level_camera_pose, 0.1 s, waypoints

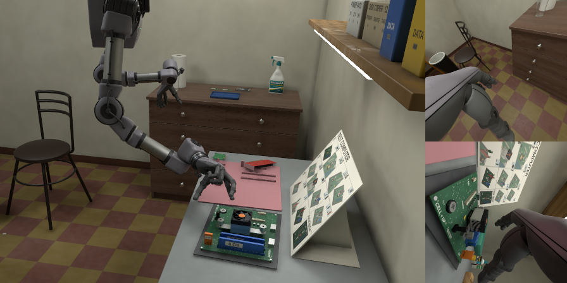R 29 603 1023, -10 41 -91, 95 -23 -21, 96, tips 15 -12 123, 26 104 125, 5 106 126, -11 40 66, -27 38 59. L -192 574 1926, 38 92 7, 76 -27 -59, 96, tips 15 12 123, 26 -105 124, 5 -106 125, -16 -106 122, -40 -102 103. Base. Camera 713, 2 38 93, 100 -4 0
R507651506490541409595477479096t500500500i500500500m500500500r500500500l500500500 L452644731538592507576473441096t500500500i500500500m500500500r500500500l500500500 B500500500

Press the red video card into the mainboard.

Rt500501500i500501500
